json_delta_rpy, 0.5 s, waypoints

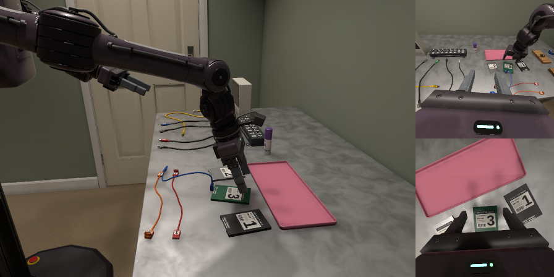R 660 -387 55, 30 -17 -94, -49 -87 0, 84. L 453 -105 249, 84 -32 -45, -36 -93 0, 45. Camera 378 -972 432, 28 88 -38, 95 -31 -1

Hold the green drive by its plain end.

{"right": {"position": {"x": -17.6, "y": 10.6, "z": 82.5}, "rotation": {"roll": 0.0, "pitch": 0.1, "yaw": 0.0}}, "left": {"position": {"x": -0.2, "y": 0.1, "z": 0.1}}}
